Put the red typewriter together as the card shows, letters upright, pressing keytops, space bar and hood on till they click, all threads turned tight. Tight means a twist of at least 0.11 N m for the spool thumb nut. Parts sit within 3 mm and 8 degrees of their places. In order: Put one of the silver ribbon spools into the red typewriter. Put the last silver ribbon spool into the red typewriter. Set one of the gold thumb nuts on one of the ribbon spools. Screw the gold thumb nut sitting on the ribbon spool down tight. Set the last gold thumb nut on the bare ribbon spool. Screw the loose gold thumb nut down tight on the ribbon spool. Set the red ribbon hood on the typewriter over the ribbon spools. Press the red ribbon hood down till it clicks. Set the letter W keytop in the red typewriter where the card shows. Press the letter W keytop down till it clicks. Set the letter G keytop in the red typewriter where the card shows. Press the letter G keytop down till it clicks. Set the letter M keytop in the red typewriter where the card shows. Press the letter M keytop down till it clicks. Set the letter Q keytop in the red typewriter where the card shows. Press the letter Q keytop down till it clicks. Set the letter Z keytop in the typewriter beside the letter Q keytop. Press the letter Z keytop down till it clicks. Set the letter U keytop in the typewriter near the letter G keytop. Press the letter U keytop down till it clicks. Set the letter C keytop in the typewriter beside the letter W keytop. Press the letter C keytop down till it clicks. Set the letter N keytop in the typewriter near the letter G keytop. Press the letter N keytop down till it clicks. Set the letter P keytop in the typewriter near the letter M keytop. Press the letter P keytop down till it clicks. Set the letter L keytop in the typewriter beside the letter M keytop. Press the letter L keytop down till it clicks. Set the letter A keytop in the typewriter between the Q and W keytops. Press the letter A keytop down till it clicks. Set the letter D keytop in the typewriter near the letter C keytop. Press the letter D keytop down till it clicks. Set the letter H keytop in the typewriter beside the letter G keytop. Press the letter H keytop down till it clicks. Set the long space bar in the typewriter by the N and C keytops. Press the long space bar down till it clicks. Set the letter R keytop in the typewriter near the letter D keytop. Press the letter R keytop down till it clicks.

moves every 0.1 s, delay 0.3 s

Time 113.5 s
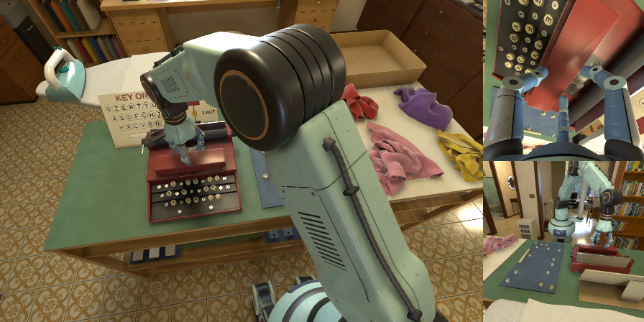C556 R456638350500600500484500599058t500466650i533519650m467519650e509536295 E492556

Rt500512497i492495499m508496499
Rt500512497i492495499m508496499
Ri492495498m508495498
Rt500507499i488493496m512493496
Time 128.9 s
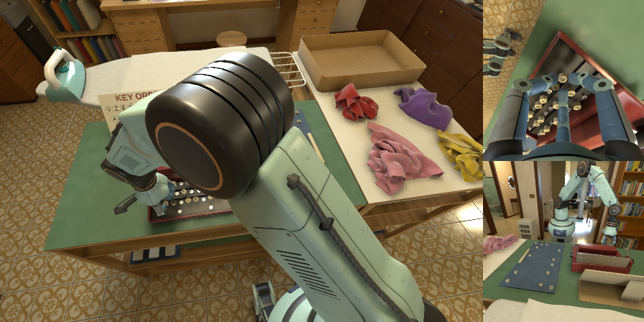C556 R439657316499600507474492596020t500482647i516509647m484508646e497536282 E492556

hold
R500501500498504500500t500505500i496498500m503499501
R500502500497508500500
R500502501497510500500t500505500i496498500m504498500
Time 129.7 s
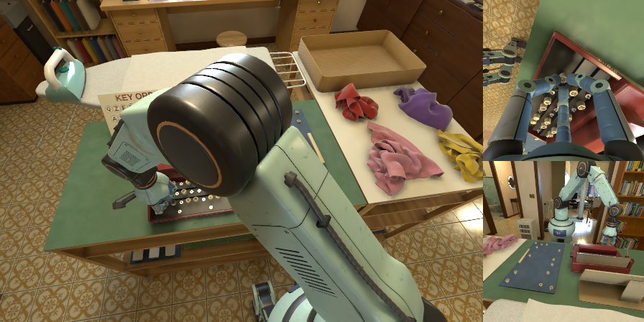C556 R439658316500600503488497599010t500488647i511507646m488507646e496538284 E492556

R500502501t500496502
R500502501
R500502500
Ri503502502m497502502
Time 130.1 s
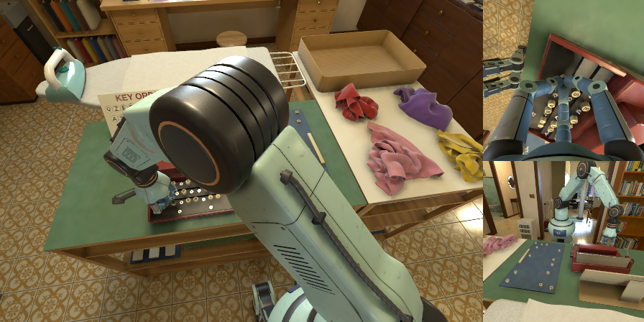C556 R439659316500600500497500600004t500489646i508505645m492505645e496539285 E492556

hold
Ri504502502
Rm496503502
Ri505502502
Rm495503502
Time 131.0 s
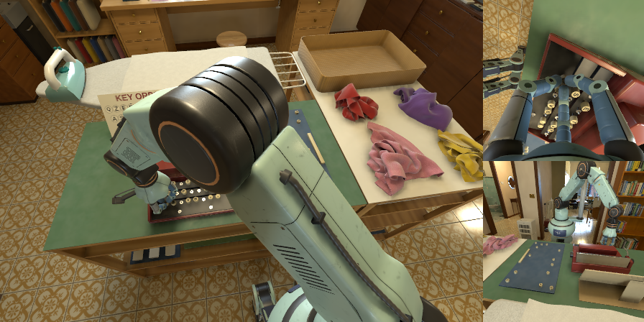C556 R439659316500600500497500600009t500488646i510506646m488508647e496539285 E492556

hold
R500502500500499500500
R500501500500495500500i499500500
R500500500500492500500i497499499
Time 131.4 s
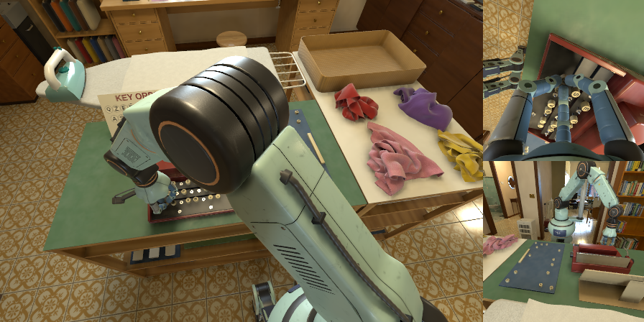C556 R439659316500600500497500600010t500488647i513507648m489506647e496539285 E492556

R499500500500490500500
R499500501500490500500
R500500501500490500500i498499499
R500500500500490500500m501499500
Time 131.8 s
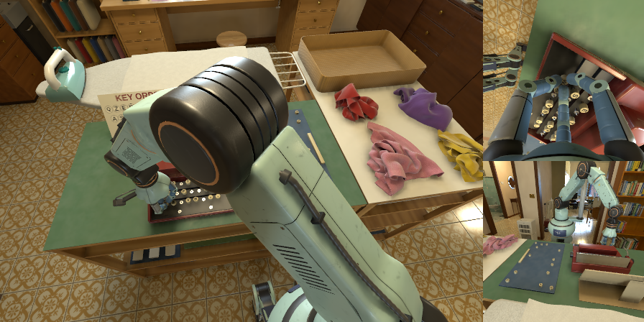C556 R439659316500600500486500599009t500488647i512507648m489506646e496539285 E492556

R500499500500494500500
R500497500
R500495500500501500500
R500493500500503500500
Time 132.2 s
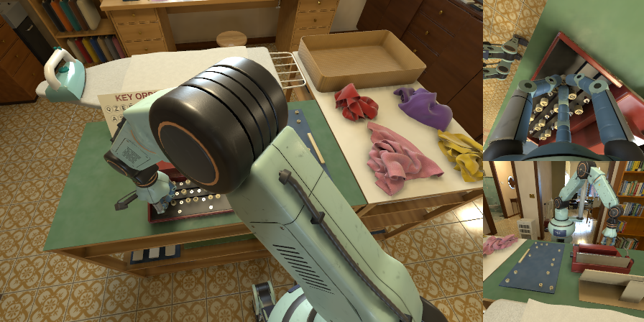C556 R439659316500600500473500596008t500488647i511506647m490506646e496539285 E492556

R500493500500507500500
R500494500500510500500m499501500
R500496500500507500500
hold
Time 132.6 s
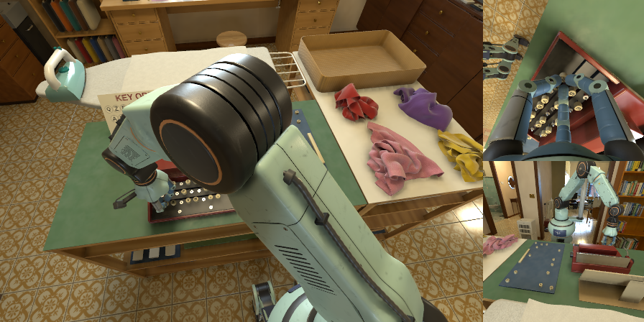C556 R439656316500600500479500598008t500488647i511506647m490505646e497538284 E492556

hold
hold
R500504500500499500500
R500507500500498500500
R500508500500497500500
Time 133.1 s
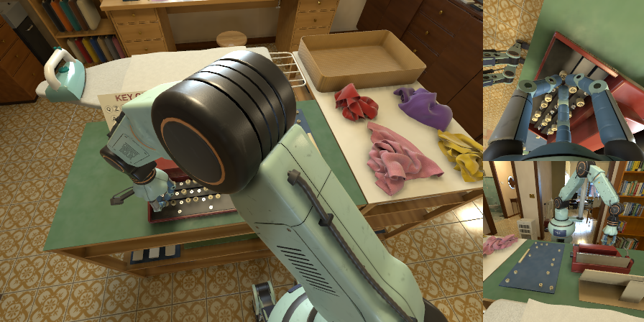C556 R439655316500600500485500599008t500488647i511506647m489506646e497537284 E492556

R500507500500497500500
R500504500500498500500
R500502500
R500501500
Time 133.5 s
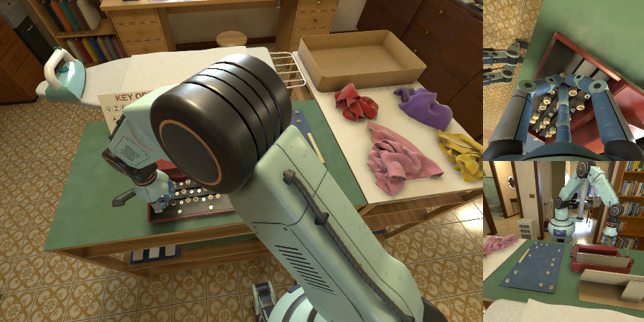C556 R439658316500600500481500598008t500488647i511506647m489506646e496539285 E492556

R500501500
hold
hold
R500501500
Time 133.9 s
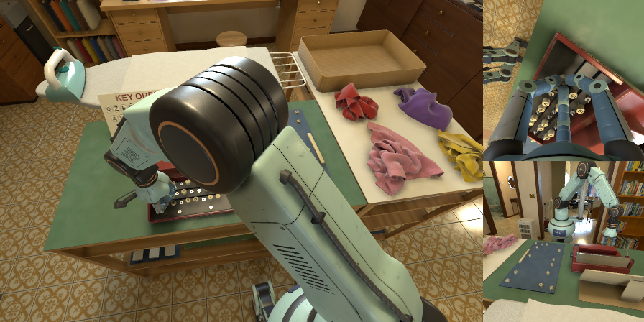C556 R439659316500600500480500598008t500488647i511506647m489506646e496539285 E492556

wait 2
R500501500500503500500
R500501500500505500500
R500501500500506500500m501500500
R500500500500506500500
R500499500m501499501
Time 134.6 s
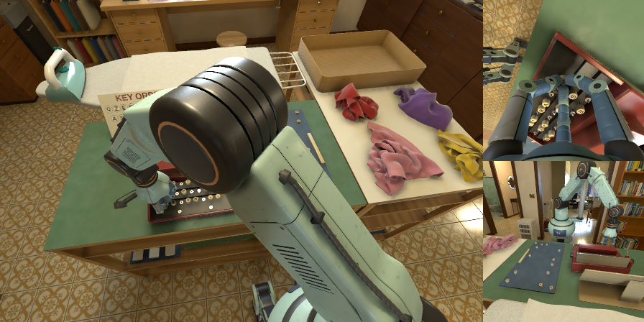C556 R439659316500600500483500599008t500488647i511506647m489506646e496539285 E492556

R500497500i500501500
R500495500
R500493500500499500500
R500493500500497500500m500500499
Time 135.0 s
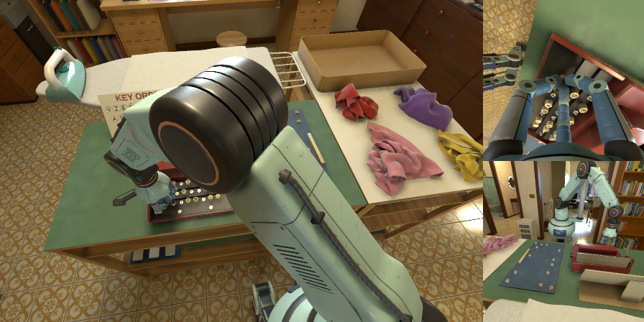C556 R439659316500600500489500599008t500488647i511506647m490506647e496539285 E492556

R500494500500496500500
R500496500i500499500
hold
hold
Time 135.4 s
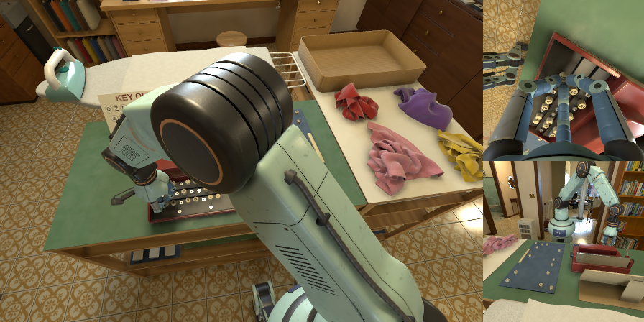C556 R439656316500600500486500599007t500488647i510507647m490506647e497537284 E492556

Rm499500500
R500501500t500505500i496498500m504498500
R500503501504500500500
R500505501508500501500t500505500i495498500m504498500
R500505501509500501500t500504500i495497500m504497500
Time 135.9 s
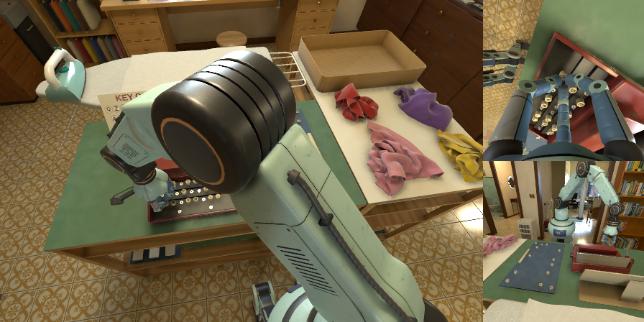C556 R439655316500600500485500599006t500489647i510505647m490505646e497537284 E492556

R499505501508499501500t500504498i495497497m504497497
R500506500505499501500t500505498i494496497m506496497
R500507499t500506497i494496496
R500509499t500506497i492495495m508495496
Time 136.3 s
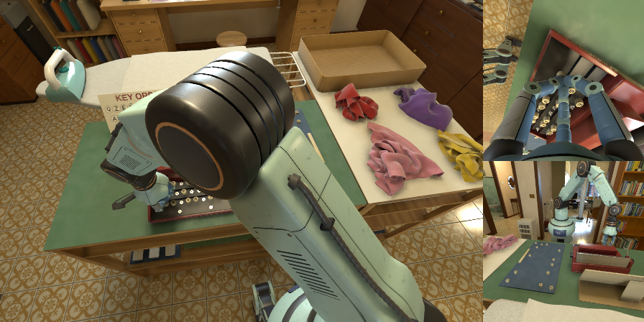C556 R439657317498599512485488598000t500493647i507504648m493504647e496536282 E492556

R500512500t500510495i487492492m513492492
R500514501t500511495i485490490m516490490
R500516501t500510495
Ri485489490
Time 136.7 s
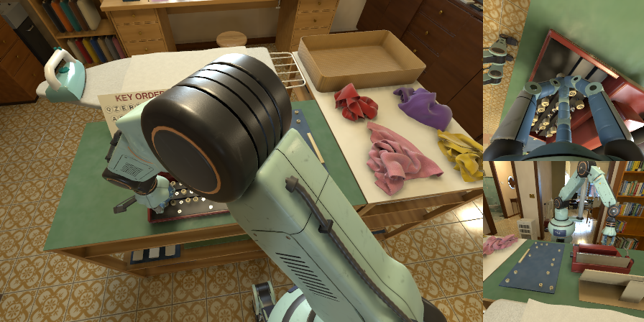C556 R438659317498599514485486598000t500496645i506505647m494505647e495537282 E492556

hold
hold
R499510502t500507497i487490491m513490491
R499503502t500497499i497495495m504495495
R500489503499498499500t500487501i507502498m493501498
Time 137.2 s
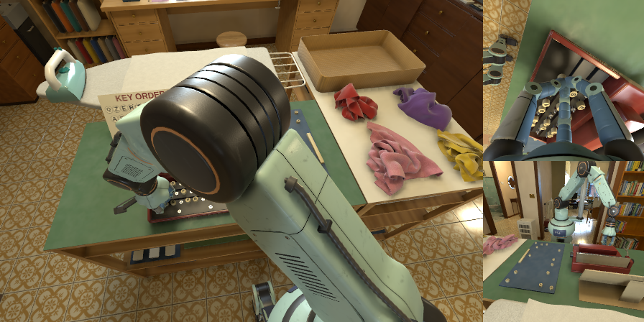C556 R438659317497599514485486598000t500497645i506506647m494506648e495537282 E492556

R503473505499495499500t500485502i511505500m489505500
R509458510499493499500
R516452517499492499500
R525456527499491498500t500498500
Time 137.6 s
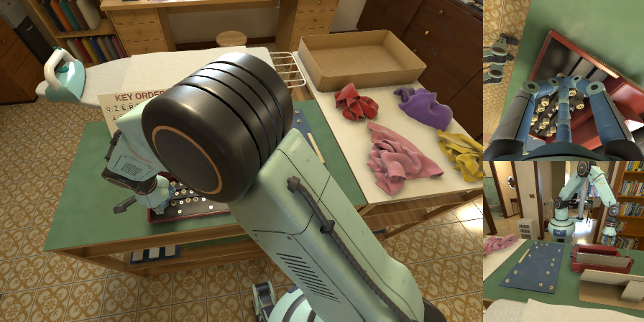C556 R439655317498599513482487598005t500488645i509505645m491505645e499533280 E492556

R532465534498491498500m499500500
R537476539498491498500
R540484543499490498500
R541492545499490499500
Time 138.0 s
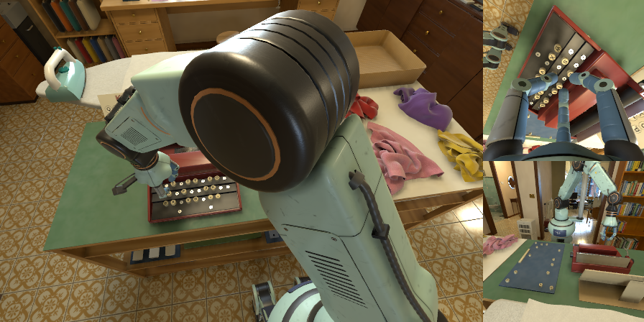C556 R447636327498599511470489595023t500480647i517510647m483510647e510525281 E492556

R542497545498490499500
R542499545499490498500
R542500544499491498500
R542501544499491499500
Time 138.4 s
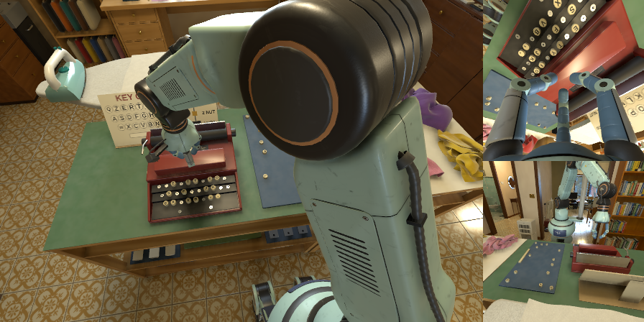C556 R465630346498600508456492589024t500480647i517510647m483510647e519525288 E492556

R542501544499490499500
R542501545499490499500
R542501545499490498500
R541505544499491498500
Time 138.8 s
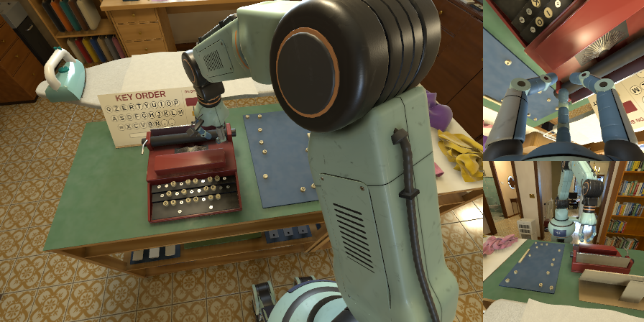C556 R483630365499600506443494582024t500480647i517510647m483510647e525529297 E492556

R541510543499491499500
R539518541499490499500
R537527538499490499500
R529539531499491500500
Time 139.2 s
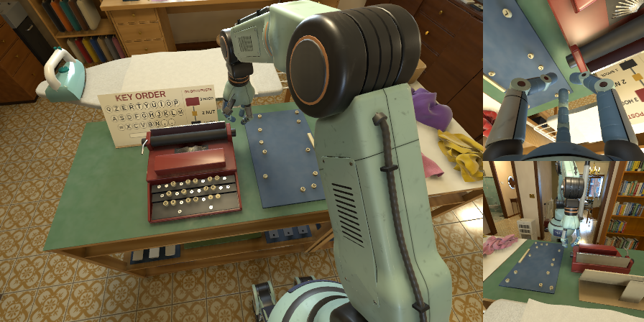C556 R501631385500600503432497573024t500480647i517510647m483510647e531539309 E492556

R521546523499491500500
R512544513499492499500
R505537505500494499500
R501526501
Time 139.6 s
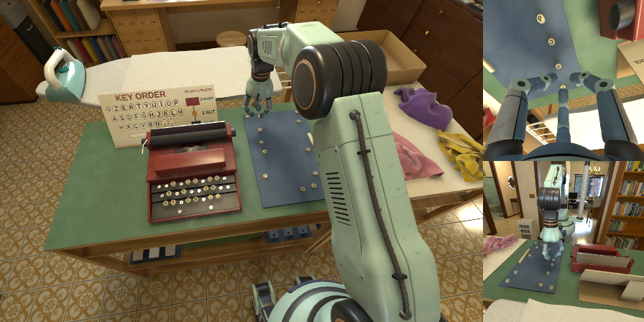C556 R516645401499600501422499562024t500480647i517510647m483510647e535557321 E492556

R500515500500498500500
R500508500500499500500
hold
hold
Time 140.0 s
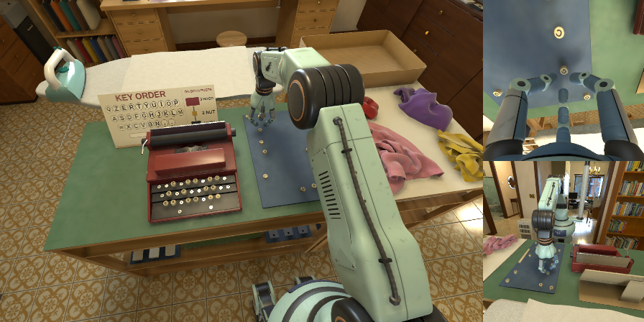C556 R518659403500600500417500556024t500480647i517510647m483510647e535564325 E492556

hold
R499505499
R499511498500499500500
R499513498
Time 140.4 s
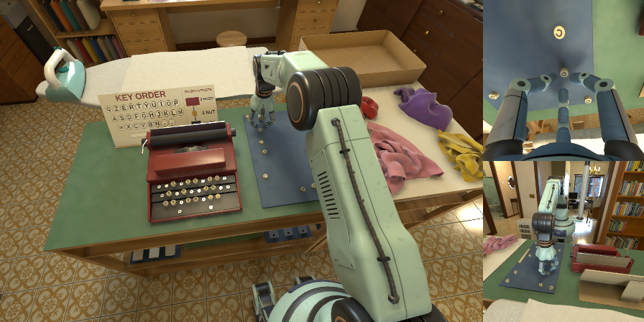C556 R518661403500600500417500555024t500480647i517510647m483510647e535565325 E492556

R499512498
R500509498500499500500
R500506499
R500503500
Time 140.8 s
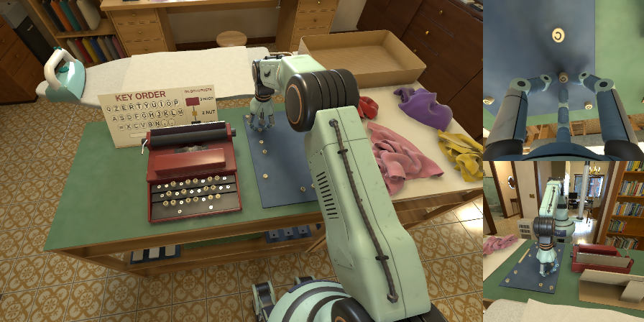C556 R518666402500600500416501555024t500480647i517510647m483510647e534566326 E492556

hold
R500502500
Rm500501500
Ri501500500
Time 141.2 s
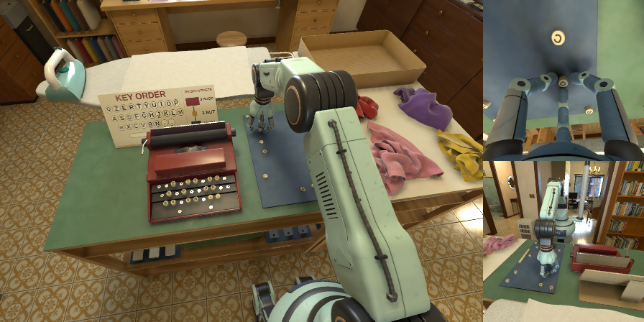C556 R518667402500600500416500554023t500480647i517510647m483509647e534567326 E492556

R500502500500500500500
hold
R500501500
R500500500
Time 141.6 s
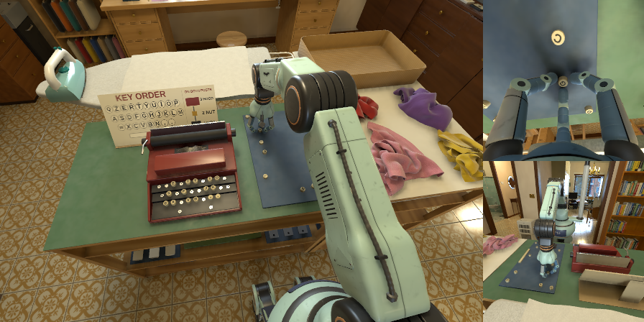C556 R518667402500600500416500554023t500480647i517510646m483510646e534567326 E492556

R500499500
hold
hold
hold
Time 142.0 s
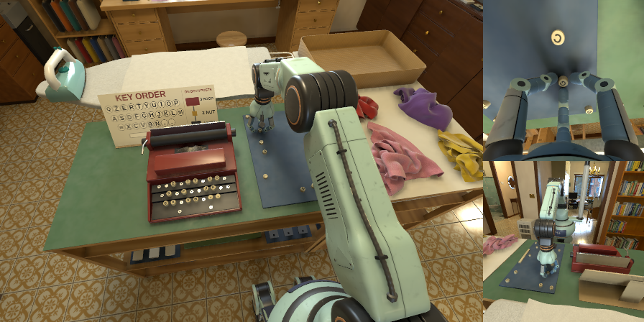C556 R518667402500600500416500554024t500480647i517510646m483510646e534567326 E492556

Rt500505500i496498500m504497500
hold
Rt500505500i496498500m504497500
Rt500505500i496498500m504497500
Rt500505500i496498500m504498500
Rt500501499i499499499m501500499
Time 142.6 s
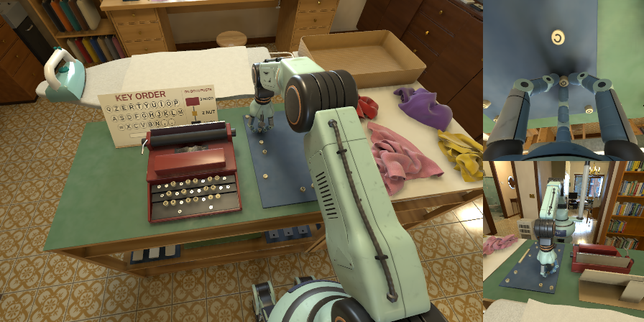C556 R518667402500600500416500554016t500485647i514508647m486508647e534567326 E492556

Rt500501498i498498498m503499498
hold
Rt500502499m502498499
Ri497499499
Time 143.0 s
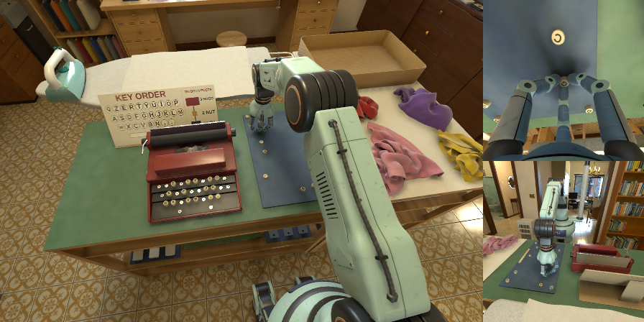C556 R518667402500600500416500554014t500486647i514508647m487507647e534567326 E492556

R500499500
R500497500
R500492500
R500485499500498500500
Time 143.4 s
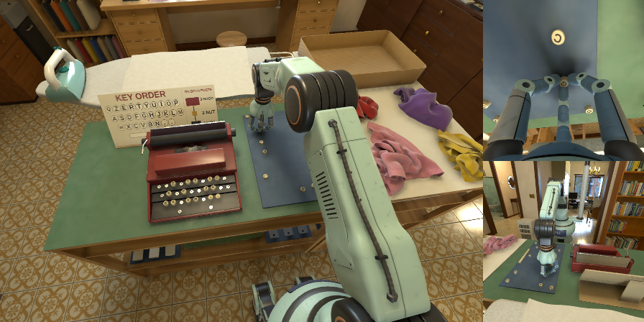C556 R518666402500600500416500554013t500486646i514508647m487507647e534567326 E492556

R499479497500496500500
R497472493501493500500
R495467488501491500500
R493468481500490500500
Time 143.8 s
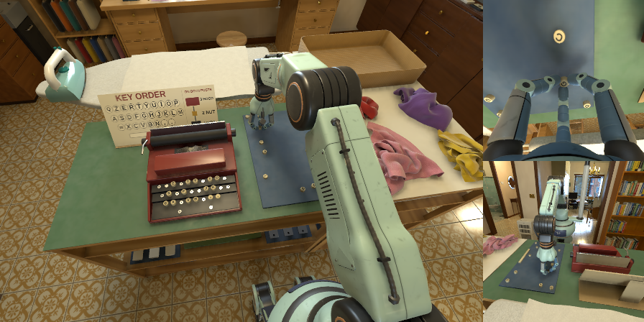C556 R518660402500600500414500551013t500486646i514508647m487507647e535562324 E492556

R491473475500489500500
R489477470500489500500
R487480467500490500500
R486485466500490500500
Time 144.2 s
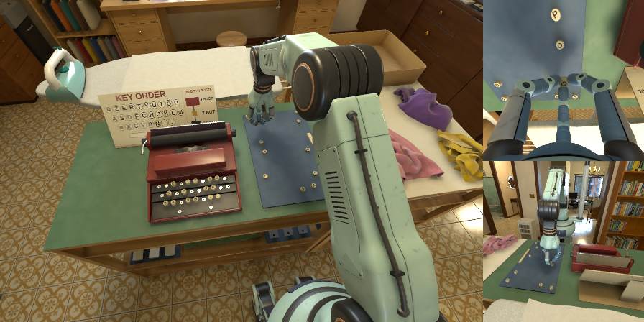C556 R515647394500600502407499538013t500486646i514508647m487507647e534548316 E492556

R485488465500489500500
R485491464500489500500
R484493464500490500500
R484495465500490500500
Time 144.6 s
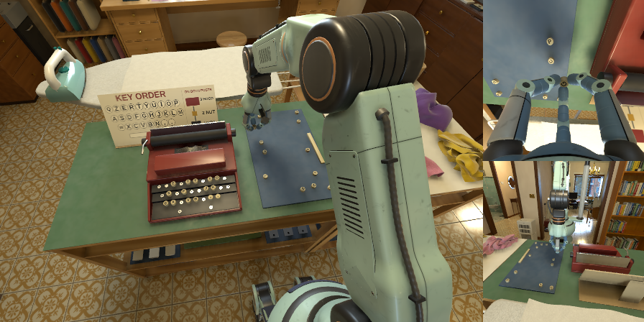C556 R509640379500600503402499522013t500486646i514508647m487507647e533534305 E492556

R483497464500489500500
R481498464500489500500
R480499465500490499500
R479500466500490499500
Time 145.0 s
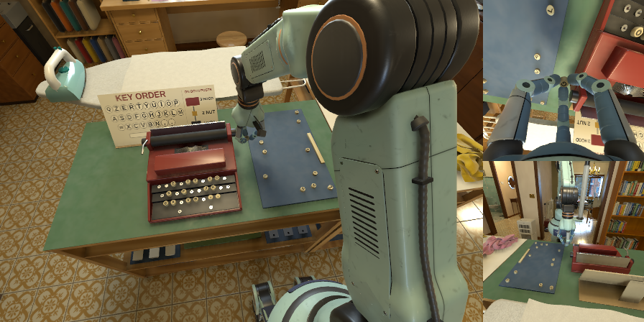C556 R502638363499600504400499506013t500486646i514508647m487507647e532526295 E492556

R478500467500489500500
R476499469500489500500
R475500470500489500500
R472500472500490500500
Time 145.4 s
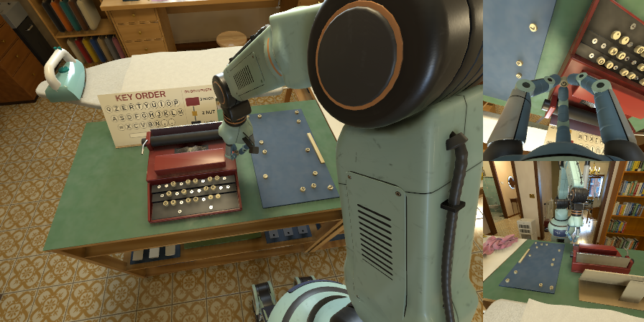C556 R493638347500600505400500490013t500486646i514508647m487507647e529521287 E492556

R470500475500490500500
R467500478500489500500
R465501481500490500500
R463502485500490500500
